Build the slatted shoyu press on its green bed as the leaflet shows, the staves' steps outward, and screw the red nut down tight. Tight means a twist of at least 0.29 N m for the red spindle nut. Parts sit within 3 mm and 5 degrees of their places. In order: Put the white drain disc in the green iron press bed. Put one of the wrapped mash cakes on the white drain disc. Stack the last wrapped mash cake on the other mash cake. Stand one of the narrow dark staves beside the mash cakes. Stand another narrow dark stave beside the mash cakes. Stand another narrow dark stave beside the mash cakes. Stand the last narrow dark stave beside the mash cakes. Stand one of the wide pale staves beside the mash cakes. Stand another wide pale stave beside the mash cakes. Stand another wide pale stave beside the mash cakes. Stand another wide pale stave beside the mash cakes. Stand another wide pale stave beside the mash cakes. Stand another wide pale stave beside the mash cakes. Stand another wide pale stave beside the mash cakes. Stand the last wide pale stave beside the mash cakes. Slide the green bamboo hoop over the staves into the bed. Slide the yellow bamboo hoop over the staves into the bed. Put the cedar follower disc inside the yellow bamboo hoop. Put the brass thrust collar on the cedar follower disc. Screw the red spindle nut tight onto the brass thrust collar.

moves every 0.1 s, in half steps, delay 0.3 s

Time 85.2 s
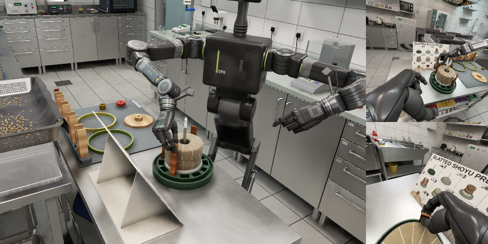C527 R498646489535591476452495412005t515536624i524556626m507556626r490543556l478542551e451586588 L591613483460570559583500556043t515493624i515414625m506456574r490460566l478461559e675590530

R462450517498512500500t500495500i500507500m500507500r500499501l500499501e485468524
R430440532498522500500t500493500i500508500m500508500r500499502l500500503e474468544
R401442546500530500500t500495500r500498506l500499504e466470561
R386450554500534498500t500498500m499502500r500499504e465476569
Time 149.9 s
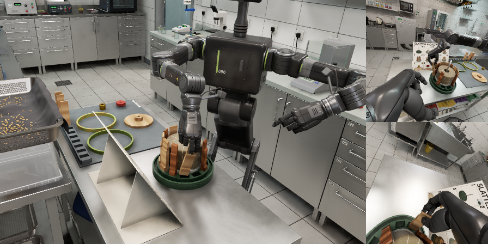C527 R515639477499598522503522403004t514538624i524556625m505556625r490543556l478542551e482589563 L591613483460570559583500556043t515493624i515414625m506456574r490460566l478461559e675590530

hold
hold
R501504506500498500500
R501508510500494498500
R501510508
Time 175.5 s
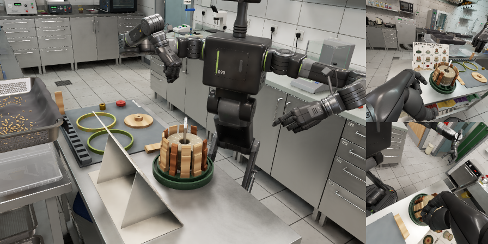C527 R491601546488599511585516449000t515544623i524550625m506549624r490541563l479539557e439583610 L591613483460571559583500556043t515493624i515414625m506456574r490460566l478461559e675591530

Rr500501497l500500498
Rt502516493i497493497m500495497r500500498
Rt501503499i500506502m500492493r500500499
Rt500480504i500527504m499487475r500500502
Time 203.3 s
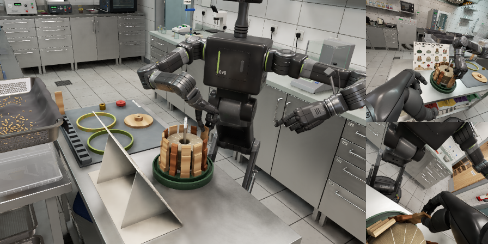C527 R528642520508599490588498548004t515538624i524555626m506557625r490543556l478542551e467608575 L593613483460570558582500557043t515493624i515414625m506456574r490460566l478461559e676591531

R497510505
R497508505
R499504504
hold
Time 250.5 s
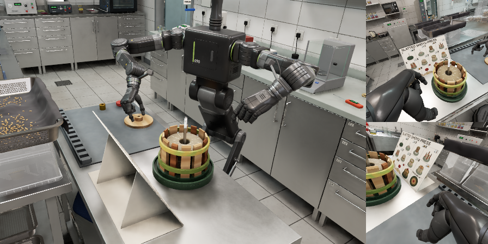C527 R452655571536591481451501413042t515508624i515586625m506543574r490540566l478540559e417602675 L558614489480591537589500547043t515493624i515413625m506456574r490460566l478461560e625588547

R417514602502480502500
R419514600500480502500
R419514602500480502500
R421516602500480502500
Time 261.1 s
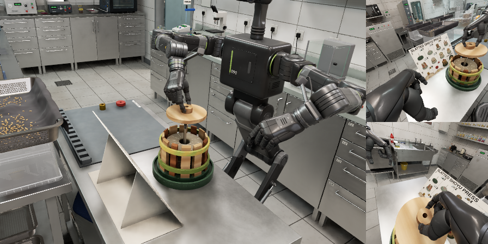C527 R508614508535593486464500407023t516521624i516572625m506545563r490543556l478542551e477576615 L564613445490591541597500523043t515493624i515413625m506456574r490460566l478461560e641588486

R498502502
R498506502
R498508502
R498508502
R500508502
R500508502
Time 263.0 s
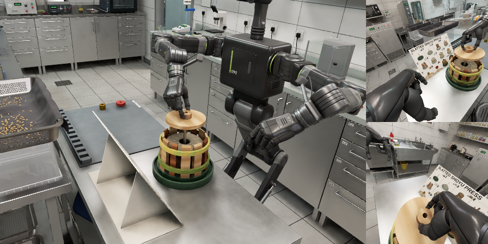C527 R507621508535593486464500407023t516521624i516572625m506545563r490543556l478542551e477580615 L564613445490591541597500523043t515493624i515413625m506456574r490460566l478461560e641588486

R501560504
R501548504
R500528502
R500516502
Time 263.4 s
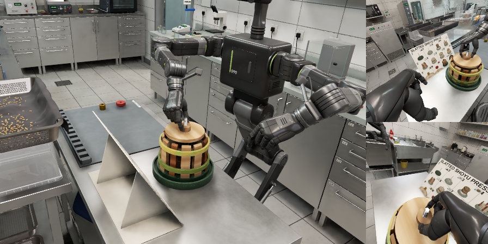C527 R507634508535593487464500407023t516521624i516572625m506545563r490543556l478542551e477585614 L564613445490591541597500523043t515493624i515413625m506456574r490460566l478461560e641588486

hold
R501500504t501521495
hold
hold
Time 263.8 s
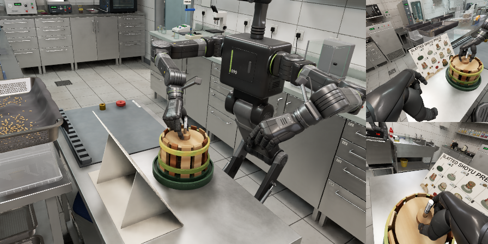C527 R507642508535593486464500407023t516521624i516572625m506545563r490543556l478542551e477590614 L564613445490591541597500523043t515493624i515413625m506456574r490460566l478461560e641588486

R501498504t501511498i501489498
R501496504t501500500i500499500
Rt500499500i500501500
R501494504t500499500i500501500
Rt500498500i500501500
R501492504t500498500i500502500
R497482505t500492500i500509500m500499504r500498504l500499503
R487468508t500490500i500511500m500498507r500499504
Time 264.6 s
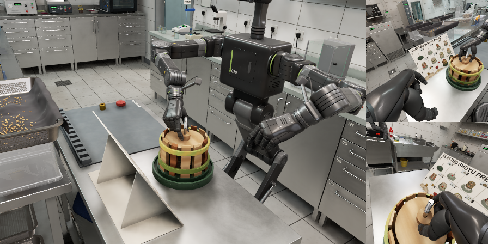C527 R507642508535593487464500407026t516519624i516574626m506545563r490543556l478542551e477590614 L564613445490591541597500523043t515493624i515413625m506456574r490460566l478461560e641588486

R466440517t499492500i499508500m500498508r500498507l501498506
R446422530m500500506r500500504l501499503
R425434555500504500500m500500504r500501503l500500503e476468560
R414464580500510502500r500500502l500500502e473478580
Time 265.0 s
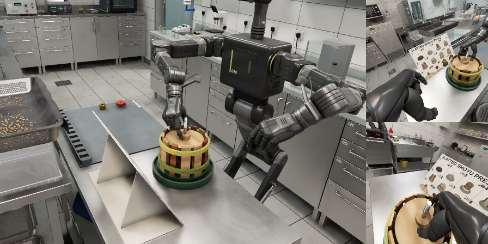C527 R506639508535593486464500407037t516512624i516583626m506544567r490542559l478541553e476589615 L564613445490591541597500523043t515493624i515413625m506456574r490460566l478461560e641588486

R413496601501514504500r500500502e471492599
R420516608503516504500m500500501e476504604
R424526609502518502500r500499501l501500501e484510603
R426528607502518502500e492510600
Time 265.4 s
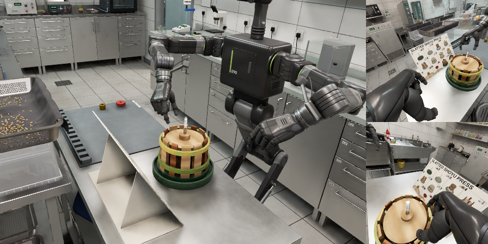C527 R492627517534593485461500408042t515508624i515586626m506543573r490542563l478540557e472583626 L564613445490590541597500523043t515493624i515413625m506456574r490460566l478461560e641588486

R422528610503518504500r500499501
R422526610503516504500l500499501
R423528612505516503500
R424526609503516504500e514506587
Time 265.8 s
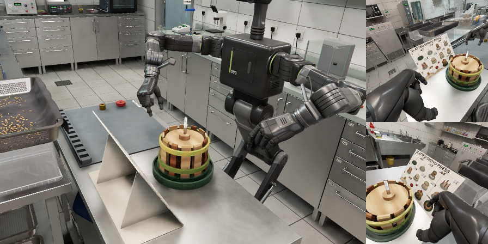C527 R475632538530594482450499413042t515508624i515586626m506543574r490541565l479540559e468584648 L564613445490591541597500523043t515493624i515413625m506456574r490460566l478461560e641588486

R424526607503518504500
R422526610502518502500
R422526610504518501500
R422528610504518501500
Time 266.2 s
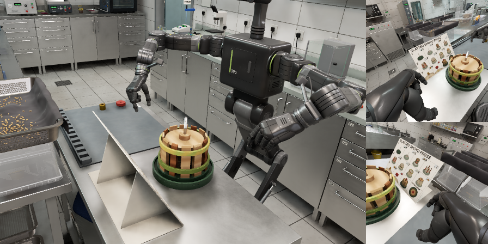C527 R459638560525595481440499420042t515508624i515586626m506543574r490540566l479539560e469587668 L564613445490590541597500523043t515493624i515413625m506456574r490460566l478461560e641588486

R424526607503518504500
R424526607503518504500e528500557
R424526607505518503500
R422526608504518501500
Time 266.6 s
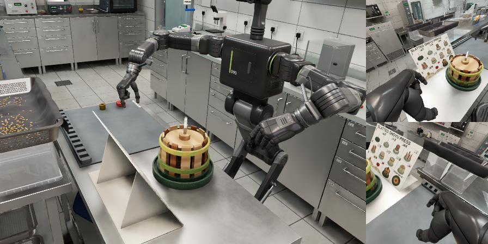C527 R443643581522595480431500428042t515508624i515586626m506543574r490540566l479539560e474589683 L564613445490591541597500523043t515493624i515413625m506456574r490460566l478461560e641588486

R422528610504518501500
R424528607503516504500
R422526608503518504500
R422526608503518504500
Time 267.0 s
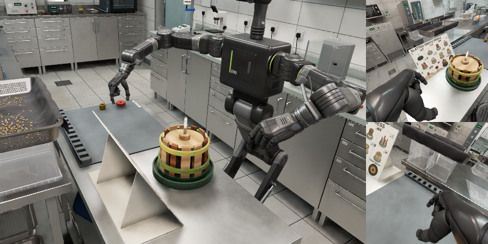C527 R426649602517596479422500437042t515508624i515586626m506543574r490540566l479539560e479590693 L564613445490591541597500523043t515493624i515413625m506456574r490460566l478461560e641588486

R422526610504518501500
R426528605504518501500e499504496
R427528601505518503500e492506487
R436530590505516503500
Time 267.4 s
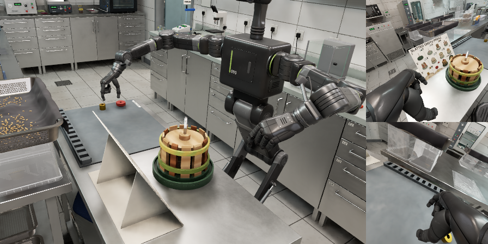C527 R410655624513597479415500447042t515508624i515586626m506543574r490540566l479539560e481592698 L564613445490591541597500523043t515493624i515413625m506456574r490460566l478461560e641588486

R460536558
R483536525
R497522505
hold
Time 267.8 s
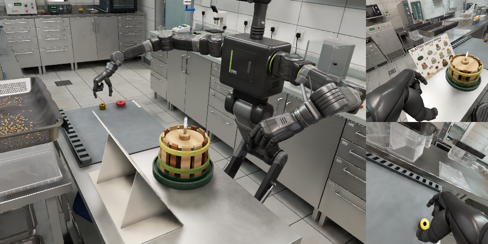C527 R394661644509598480409500458042t515508624i515586626m506543574r490540566l479539560e480594695 L564613445490591541597500523043t515493624i515413625m506456574r490460566l478461560e641588486

hold
hold
R502498502
hold
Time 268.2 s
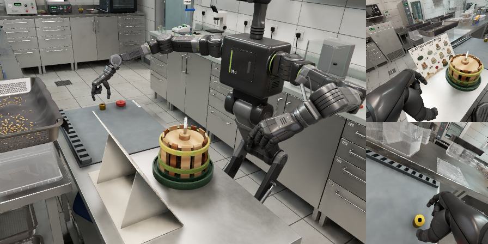C527 R392666647509598481409500459042t515508624i515586626m506543574r490540566l479539560e479597693 L564613445490591541597500523043t515493624i515413625m506456574r490460566l478461560e641588486

hold
hold
R502498500
R503498495
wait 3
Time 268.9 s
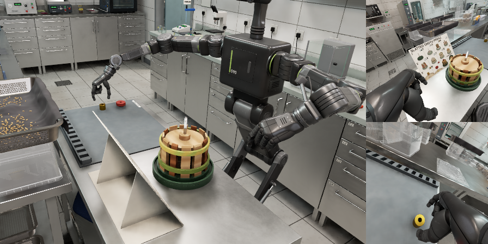C527 R392666647509598481409500459042t515508624i515586626m506543574r490540566l479539560e479597693 L564613445490591541597500523043t515493624i515413625m506456574r490460566l478461560e641588486

R502508500t500504500i500497500
R504520499t500505500i500496500
R506536499i500496500
R504544501t500504500i500496500
R502542502t500503500i500496500
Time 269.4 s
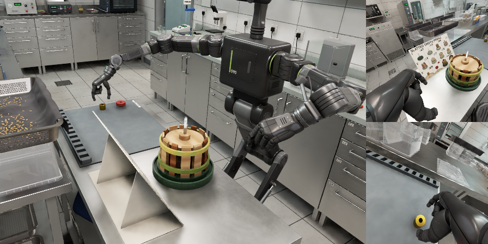C527 R392667646509598481409500459041t515509624i515585626m506543574r490540566l479539560e479597693 L564613445490591541597500523043t515493624i515413625m506456574r490460566l478461560e641588486

R502530500t500503500i500496500
R502516500t501505500i501494500m500500499l500500499
Rt500501500i500499500m500501500l501500500
hold
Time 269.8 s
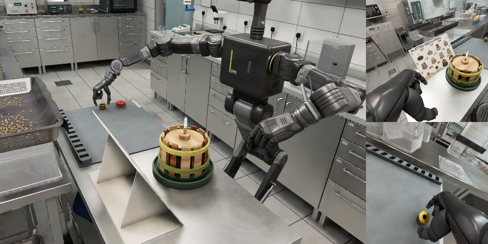C527 R393675646509598481409500459033t515514624i515580626m506543574r490540566l479539560e478600691 L564613445490591541597500523043t515493624i515413625m506456574r490460566l478461560e641588486

Rt500499500m500500501
hold
Rt500505500i500494500
hold
Rt500505500i500494500
Rt500504500i500494500
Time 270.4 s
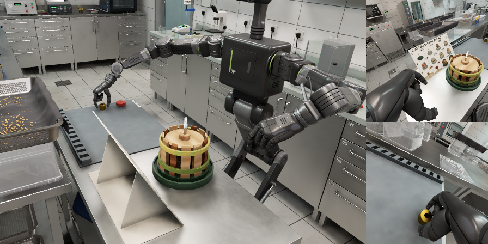C527 R393677646509598481409500459029t515516624i515577626m506544575r490540566l479539560e478601690 L564613445490591541597500523043t515493624i515413625m506456574r490460566l478461560e641588486

Rt500504500i500494500
Rt500504500i500493500
Rt500504500i500499499
Rt500507499i501491498m500500499l500501499
